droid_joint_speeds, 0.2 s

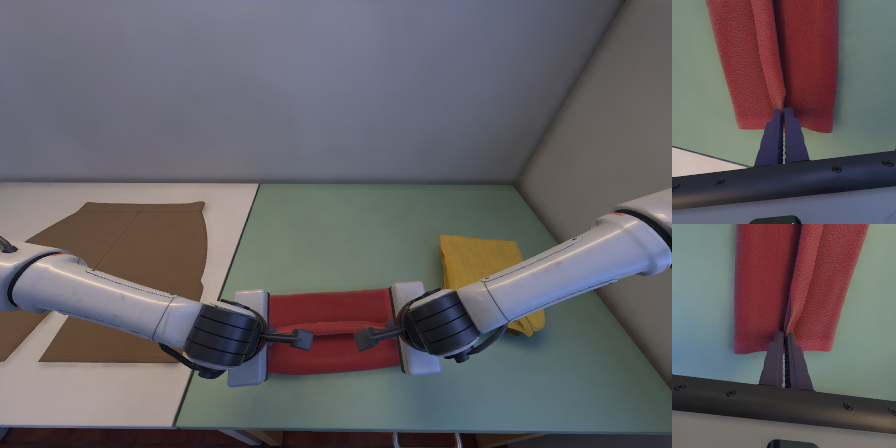R joints 95 26 -128 127 -133 64 18, 384 -99 829, 36 5 -93, 92 13 36, 4. L joints 76 40 -111 133 -140 83 20, 357 150 828, 36 5 -93, -92 -13 -37, 4. Torso joints 392. Base. Head 3 45. Camera 151 4 1363, 71 4 -71, 5 -100 0

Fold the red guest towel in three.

[0.15, 0.05, 0.08, -0.02, 0.36, -0.08, -0.23, 1.00, 0.13, 0.04, 0.14, -0.01, 0.36, -0.02, -0.16, 1.00, 0.000, 0.000, 0.000, 0.00, 0.00, 0.00]
